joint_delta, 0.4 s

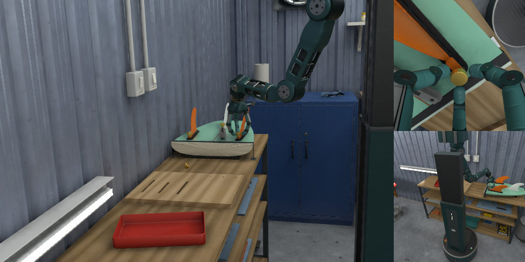R joints 34 19 81 -26 -71 -137, 435 -297 119, 0 1 -100, -25 97 1, 33, tips 0 -25 152, 21 12 152, -21 12 152. Torso joints 835. Base. Camera 202 1680 587, 21 -95 -22, -98 -20 -4

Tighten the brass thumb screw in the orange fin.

R537475535667580214488t500507500i494497500m506497500
